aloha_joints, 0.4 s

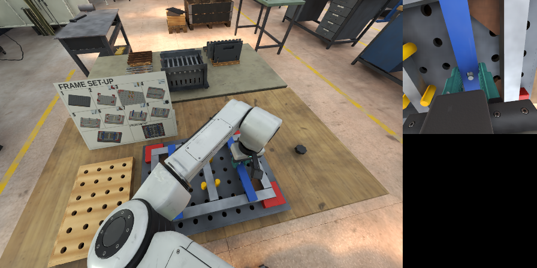R joints -63 66 98 116 -65 -94 -55, 684 -4 56, 0 0 -100, 0 -100 0, 30. Torso joints 521. Base. Head -12 55. Camera 513 180 542, 56 -12 -82, -21 -98 0
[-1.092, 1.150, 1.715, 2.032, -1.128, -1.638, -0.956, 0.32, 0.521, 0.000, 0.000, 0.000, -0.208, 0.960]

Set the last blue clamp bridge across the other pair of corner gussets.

[-1.092, 1.146, 1.718, 2.027, -1.123, -1.636, -0.952, 0.48, 0.522, 0.000, 0.000, 0.000, -0.206, 0.961]
